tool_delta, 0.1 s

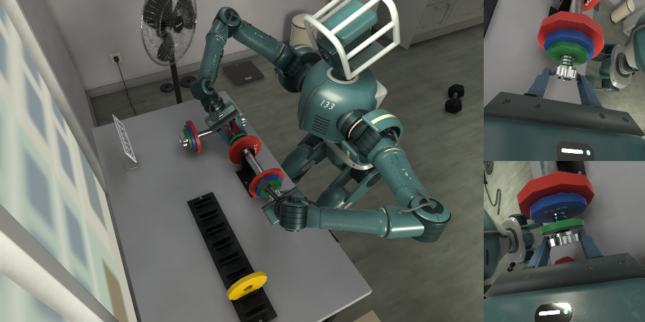R -13 803 805, 53 80 -29, -82 41 -40, 54. L 112 799 544, -5 71 70, 85 -33 41, 54. Base. Camera 1732, 0 75 66, 100 -1 0

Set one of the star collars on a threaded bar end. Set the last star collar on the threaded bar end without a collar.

R501500501516500509482 L497501498500499500482 B500500500
